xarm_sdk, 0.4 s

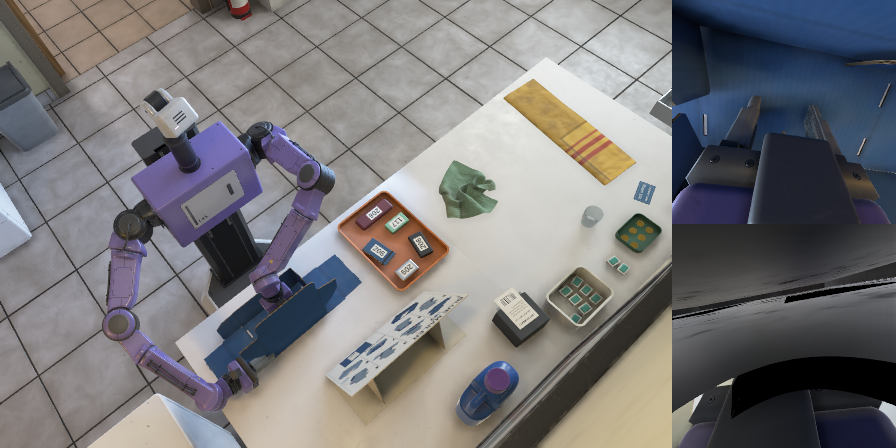R 575 -157 41, -2 97 -26, -100 -2 -1, 4. L 495 -32 18, 27 1 -96, 2 -100 0, 59. Base. Camera 1125 -176 1637, -42 26 -87, 63 77 -8
right.set_servo_cartesian([574.9, -156.6, 41.3, -178.8, 75.0, -87.5])
right.set_gripper_position(38)
left.set_servo_cartesian([494.6, -32.4, 17.9, -179.9, -15.5, 0.9])
left.set_gripper_position(536)
base.move(0.0, 0.0, 0.0)

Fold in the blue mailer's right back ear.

right.set_servo_cartesian([585.5, -167.2, 40.1, -178.3, 74.9, -87.7])
right.set_gripper_position(545)
left.set_servo_cartesian([494.2, -31.6, 6.0, -179.6, -14.9, 1.1])
left.set_gripper_position(539)
